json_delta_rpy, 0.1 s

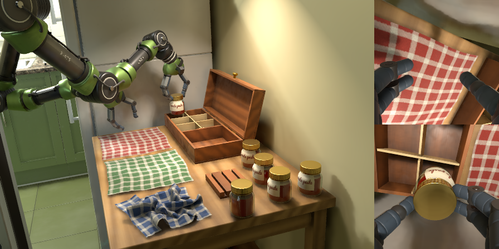R 579 221 141, 0 -1 -100, -96 -28 0, 43, tips 0 -33 144, 12 27 146, -12 26 146. L 371 214 66, 39 13 -91, 86 31 41, 59, tips 0 39 145, 12 -37 147, -12 -37 147. Base. Camera 267 -1223 522, 22 92 -33, 96 -26 -7

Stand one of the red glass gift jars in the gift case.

{"right": {"position": {"x": 0.2, "y": 0.3, "z": -7.3}, "grip": 0.22}}
